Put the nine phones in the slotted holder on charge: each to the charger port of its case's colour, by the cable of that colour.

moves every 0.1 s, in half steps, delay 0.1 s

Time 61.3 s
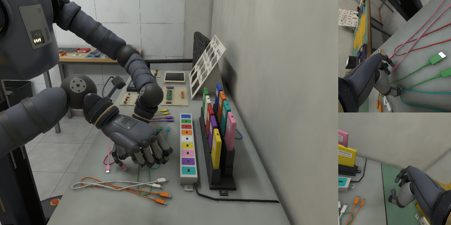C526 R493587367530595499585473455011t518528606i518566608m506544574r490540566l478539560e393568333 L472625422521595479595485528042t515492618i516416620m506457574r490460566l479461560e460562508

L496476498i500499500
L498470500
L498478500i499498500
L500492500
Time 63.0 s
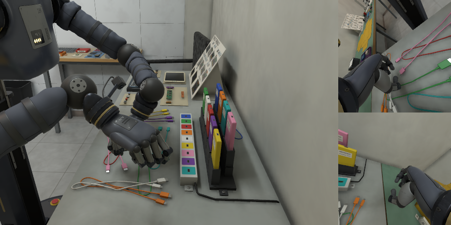C526 R493587367530596499585473455011t518528606i518566608m506544574r490540566l478539560e393568333 L468618419512597481596493526011t517472606i518435607m506457574r490460566l479461560e461560503

L492496494502500508500t500499500i500502500m500500501r499500500
L492496492502502506500t500503502i499495503r500500501l500500501
L494496492502502506500e504492488
L496496494
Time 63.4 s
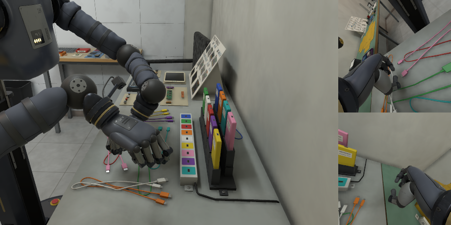C526 R493587367530596499585473455011t518528606i518566608m506544574r490540566l478539560e393568333 L467617417507598483597498525008t518470606i518437607m506457574r490460566l479461560e462559500

L496498496500500502500
L496498498500500502500
hold
hold
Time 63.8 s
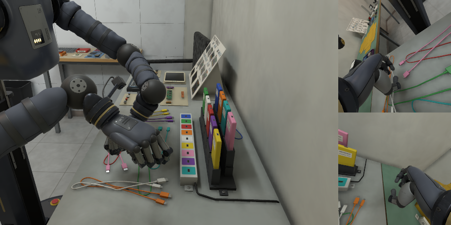C526 R493587367530596499585473455011t518528606i518566608m506544574r490540566l478539560e393568333 L466616417505598483597500525010t518470606i518436608m506457574r490460566l478461560e462559500

L498514500500494500500
L498530500500488500500
L498546502500486500500
L500554502500484500500
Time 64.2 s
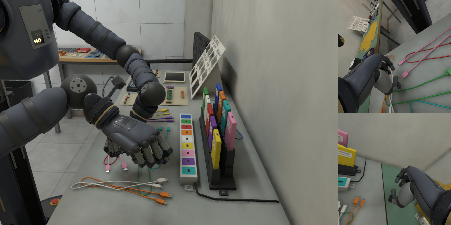C526 R493587367530596499585473455011t518528606i518566608m506544574r490540566l478539560e393568333 L466620417505598483595500530010t518470606i518436608m506457574r490460566l478461560e460562501

L500550502
L500538502500496500500
L500524500
L500514500
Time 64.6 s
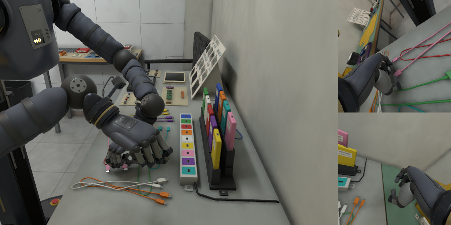C526 R493587367530596499585473455011t518528606i518566608m506544574r490540566l478539560e393568333 L466630417506599484593500536010t518470606i518436608m506457574r490460566l478461560e457565500

L500508500
hold
hold
Rt500498500i500502500 Lt500496500i500503501
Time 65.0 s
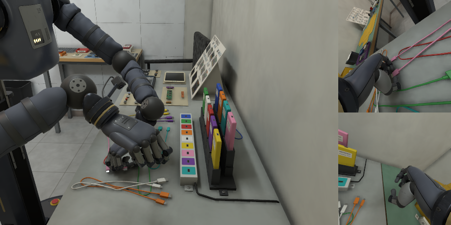C526 R493587367530595499585473455011t518528606i518566608m506544574r490540566l478539560e393568333 L466631417506598484593500536009t518471606i518436607m506457574r490460566l478461560e457566500

Lt500495500i500504501
hold
Lt500498500
Lt501496497i501505498m500500499r500500499l500500499
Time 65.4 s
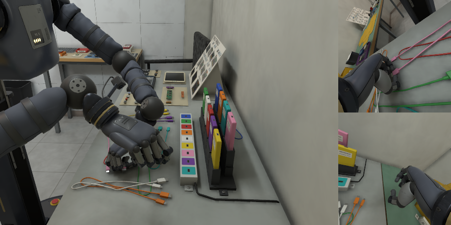C526 R492587367530595499585473455014t518527606i518567608m506544574r490540566l478539560e393568333 L465631417506598484593500536005t518467607i518439607m506457574r490460566l478461560e457566500

Lt501489494i502511494m500500497r500500497l501500497
R500500502 L502502502t502484491i503516491
R497498516498496498500 L500494502m500500497r500500497l501499497
R495496530494490498500 L500486502t502483491i503517491m500500497r500500497l501499497
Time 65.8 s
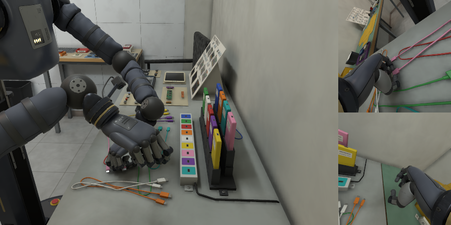C526 R492587368530595499585473455014t518527606i518567608m506544574r490540566l478539560e393569333 L466631417506599484593500536003t518466606i521440607m506457571r490460563l479461557e457565500

R498492546490480496500 L500476500t501485491i500516491m500500497r500500497
R504490556488474494500 L500468500t501489494i500512494m500500497r500500497l500500498
R508490562486468492500e522500503 L502460502498494506500t501493496i501508496m500500497r500499497l500500498
R512490562484466493500e524496499 L504454504496484514500m500500497l500500498
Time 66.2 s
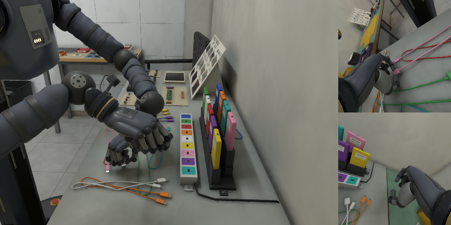C526 R493585379534594496590466474014t518526606i518567608m506544574r490540566l478539560e397570334 L465624417505598483593502537004t518466606i519440608m506456567r490460559l479460554e459564502

R512492560484464493500 L508454506495472524500m500500497r500499498l500499498
R510494560484462493500 L510458508493464532500m500500497r500499498e499504532
R506492558484462493500 L516462511493456538500t501491496i501509495m500499498l500499499
R502492556484462493500 L518462513491452542500t501492497i501508496r499499499l500499499
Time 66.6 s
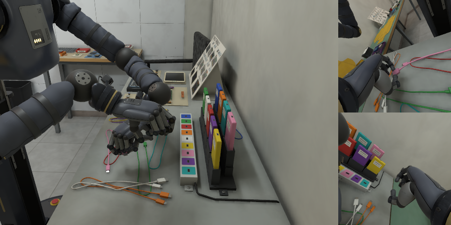C526 R495583391540591494591460504014t518526606i518567608m506544574r490540566l478539560e401569334 L467615418488597478578522558004t518466606i519440608m507456563r490459557l478459552e458565509

R500492556484462493500 L521468517489450544500m500499499r499499499
R498492556484460493500 L523474521490448546500t501491495i501510494
R496492556484462493500 L523478523490448546500t501492496i501509495r500499499
R492494556484462493500 L525480525489450544500i501508495
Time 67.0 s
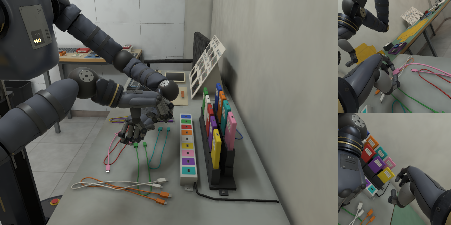C526 R495581403547588495584457534014t518526606i518567608m506544574r490540566l478539560e406567334 L471608422468587463539548579004t518467606i518440608m506455563r490458556l478458551e452571519

R488494558484462493500 L525484525491450544500t501490495i502510495e462524549
R486494558484462493500 L525488527491450544500t501492496i501508496e458522549
R484496561484464493500 L525490527489448544500i501509495e454524548
R480498561484464493500 L527492529489448544500
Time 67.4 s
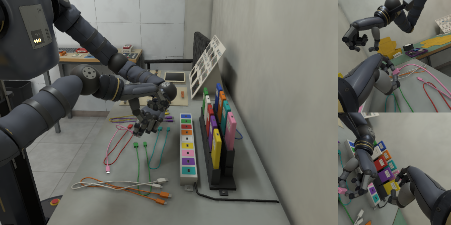C526 R493580416553585498568459560014t518526606i518567608m506544574r490540566l478539560e411566334 L476605427459572444491558581004t518467606i518440608m506455563r490457556l478458551e443576529

R474502563484464493500 L529492531489448544500t501491496
R468508563486466494500 L529490531491450544500t501492496i502508496
R464512553490474494500 L527490531491456538500t501490496i502509495
R463516539492480496500 L525490527493464532500t501491496
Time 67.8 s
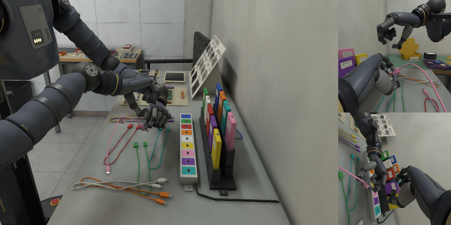C526 R487581429557582502550464579014t518526606i518567608m506544574r490540566l478539560e416567337 L483602433463555425446553565004t518467606i519440608m506455563r490457556l478458551e433579538

R473516527494486498500 L521492521495472524500t501492497i501508496
R489514520496490498500 L515492516497482516500
R498508512498494500500 L508496510498490506500
hold
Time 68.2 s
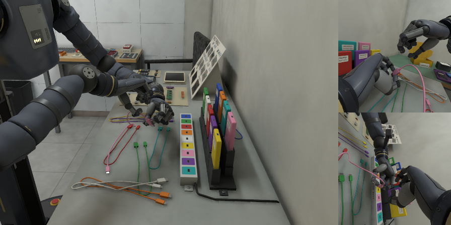C526 R483584434558581503543466584014t518526606i518567608m506544574r490540566l478539560e416568338 L486600436468548418431547555004t518467607i518440608m506455563r490457556l478458551e429580542

R500500500500500500500 L500500500500500500500
hold
hold
hold
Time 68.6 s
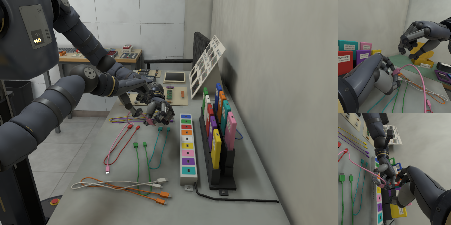C526 R483584434558581503543466584014t518526606i518567608m506544574r490540566l478539560e416568338 L487600436468548418431547555004t518467607i518440608m506455563r490457556l478458551e429580541

hold
hold
hold
hold
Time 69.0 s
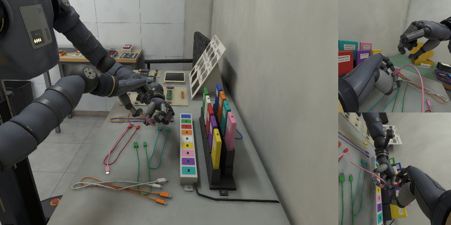C526 R483584434558581503543466584014t518526606i518567608m506544574r490540566l478539560e416568338 L487600436468548418431547555004t518467607i518440608m506455563r490457556l478458551e429580541

hold
hold
R504514502502498500500t500503500i500496500
R508528506506498502500t500505500i500495500
R508542510506498502500i500495500
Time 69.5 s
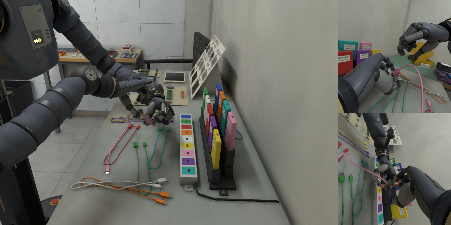C526 R484587434558582505542465583010t518529606i517564608m506544574r490540566l478539560e415569339 L487600436468548418431547555004t518467607i518440608m506455563r490457556l478458551e429580541

R507544516506498502500i501495500
R504538514i501495500
R502524512t500502500i501495500
R500512506t500503500i500495500
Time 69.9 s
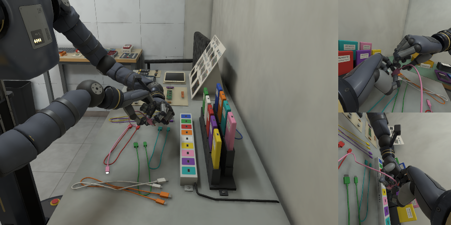C526 R485595437557582508542463583004t518532606i519558608m506544574r490540566l478539560e414572341 L487600436468548418431547555004t518467607i518440608m506455563r490457556l478458551e429580541

Rt500503500i500495500
R500502500t500504500i501495500
Ri501495499
Rt500501500i500499500
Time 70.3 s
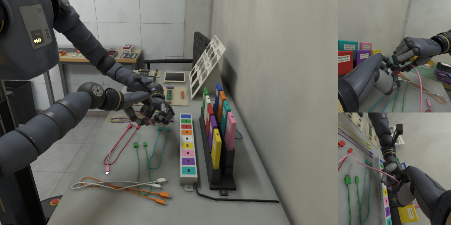C526 R485595438557582508542463583000t518535607i519554609m506543574r490540566l478539560e413573342 L487600436468548418431547555004t518467607i518440608m506455563r490457556l478458551e429580541

Rt501508495i502491494m500500499r500500498l500500498
Rt502517489i504483487m500500497r500500497l501500497
Rt503524483i503477481r500500497
Ri501479482m500500497r500500497l501501497
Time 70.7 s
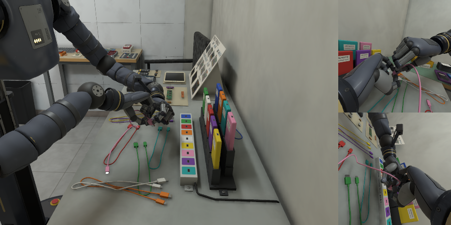C526 R485595438557582508542463583000t516537606i520553608m506544572r490540564l479539558e413573342 L486600436468548418431547555004t519466607i518440608m506455563r490457556l478458551e429580541

Ri504477481m500500497r500500497 Lt500492496i502509495
Rt505524483i505476479m500500497r500500497l500500498 Lt500491495i502511493
Rm500500497r500500497l500500498 Lt500489494i502512492
Rm500500497l500500498 Lt500487493i502514491
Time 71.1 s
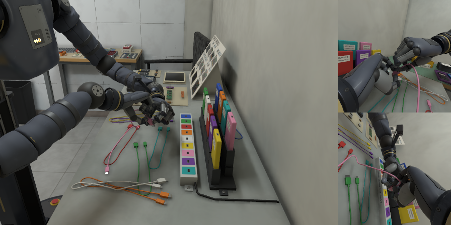C526 R485595438557582508542463583000t515538606i519553609m506544568r490540560l479540555e413573342 L487600436468548418431547555004t518466607i518440608m506455563r490457556l478458551e429580541

Rm500500497r500501497l500501498 Lt501486492i503515490
Ri505476479r500500498 Lt502484491i504517489
Rt504516490i503485487m500500501r500500501l500500501 Lt502483490i504518488
Rt503501498i500502496m500500506l501498503
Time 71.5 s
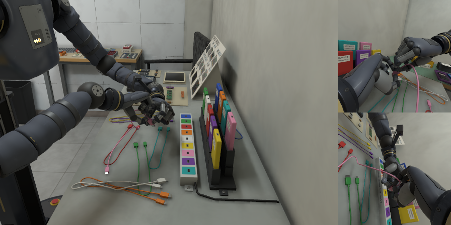C526 R485595438557582508542463583000t515538606i519553609m507544566r491540558l479540553e413573342 L487600436468548418431547555004t518466607i518440608m506455563r490457556l478458551e429580541

R500498498t502490501i498514498r500500506l500499505
Rt502487502i498515499m500500506 Lt501485492i504515490
Rt500488503i498513501r500500503l500500503 Lt499490494i502511493r500499499
R500498498t500496500i499504501m500500503r500500502 Lt499493496i502508495
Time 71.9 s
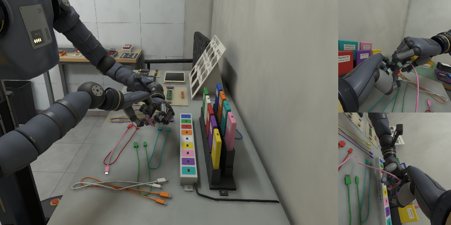C526 R485595438557582508542463583014t518526608i517568607m507543573r491540564l478539558e413572342 L487600436468548418431547555004t519467607i518440608m506455563r490457556l478458551e429580542

R500494496r500500502l500500502
R500486494i500499500
R500476490i500499500
R500468488e511478482
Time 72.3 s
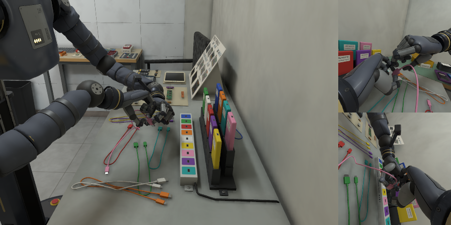C526 R485592436557582508542463583015t518526607i517568608m507543575r491540566l478539560e414571340 L487600436468548418431547555005t518467607i519440607m506455563r490457555l478458551e429580541

R496466486
R492468488
R492472492
R494480494
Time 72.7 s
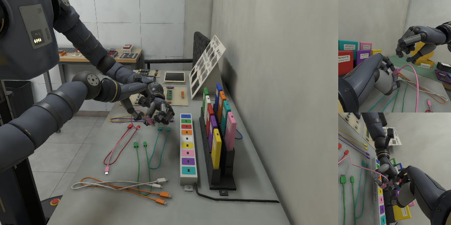C526 R484586434557582508542463583015t518526607i517568608m507543575r491540566l478539560e415567337 L487600436468548418431547555005t518467607i519440607m506455563r490457555l478458551e429580541

R496488498
R498492498
hold
hold
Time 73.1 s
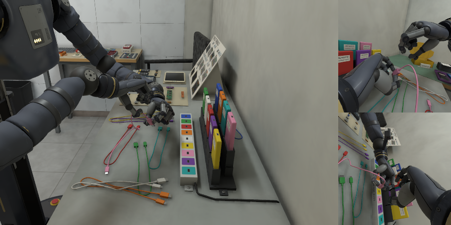C526 R483584433557582508542463583015t518526607i517568608m507543575r491540566l478539560e416566336 L487600436468548418431547555005t518467606i519440607m506455563r490457555l478458551e429580541

R500502502t500501500i500499500
R504514508494506500500t500505500i501495500
R508526514490512500500
R511538520490514500500i501495500
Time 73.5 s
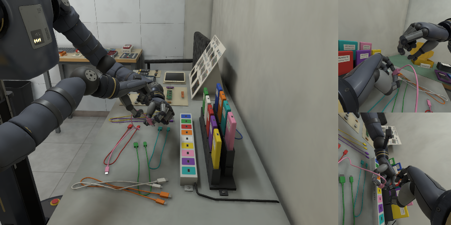C526 R485588435557582501547467582008t518530607i518563608m507543575r491540566l478539560e417569340 L487600436468548418431547555005t517467606i519440607m506455563r490457555l478458551e429580541

R509544520490512502500i500495500
R505538516t500502500i500495500
R500526510t500502500i500495500
R500514504t500503500i501495500
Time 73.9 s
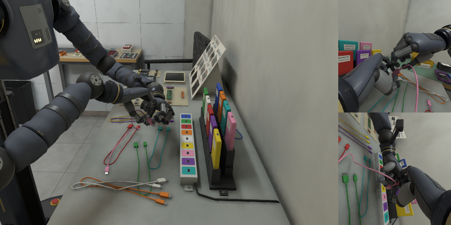C526 R485594438556583496550470581003t518532607i518558608m507543575r491540566l478539560e416575346 L487600436468548418431547555005t517467606i519440607m506455563r490457555l478458551e429580541

Rt500503500i501495500
Rt500504500i501495500
R500502500i500496500
Rt500499499i500499499
